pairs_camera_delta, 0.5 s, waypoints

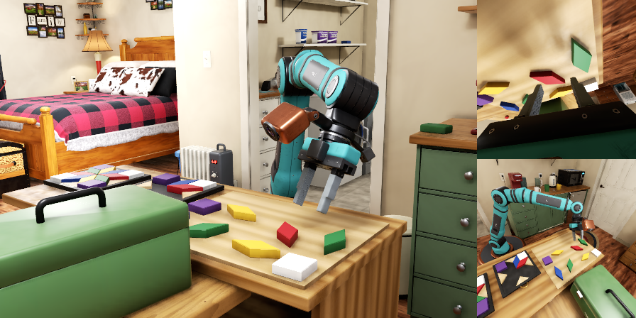R 139 83 924, -37 93 -8, 59 16 -79, 54. Camera 1250, -2 -98 -22

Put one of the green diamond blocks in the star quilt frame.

position x=+39 y=+36 z=-42 rotation rx=+0.0 ry=+2.1 rz=+0.8
